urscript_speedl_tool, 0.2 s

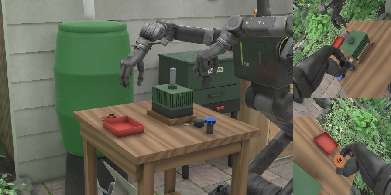R -52 373 1599, -1 100 0, -73 -1 -69, 49, tips 15 15 124, 23 79 126, 6 79 125, -10 40 66, -22 39 60. L 230 333 1550, -1 100 0, 100 1 9, 24, tips 14 -26 124, 24 -64 125, 6 -66 126, -10 -43 56, -22 -42 51. Base. Camera 519, 0 26 97, 100 -1 0

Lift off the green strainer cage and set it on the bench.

speedl(in_tool([0.124, -0.143, -0.136, 0.03, 0.02, -0.27]), a=5) # right
rq_move(125) # right
set_thumb([0.000, 0.000, 0.000]) # right
set_index([0.000, 0.000, 0.000]) # right
set_middle([0.000, 0.000, 0.000]) # right
set_ring([0.000, 0.000, 0.000]) # right
set_little([0.000, 0.000, 0.000]) # right
speedl(in_tool([-0.067, 0.121, 0.188, 0.00, 0.00, 0.00]), a=5) # left
rq_move(231) # left
set_thumb([0.000, 0.000, 0.000]) # left
set_index([0.000, 0.000, 0.000]) # left
set_middle([0.000, 0.000, 0.000]) # left
set_ring([0.000, 0.000, 0.000]) # left
set_little([0.000, 0.000, 0.000]) # left
set_base([0.000, 0.000, 0.00])
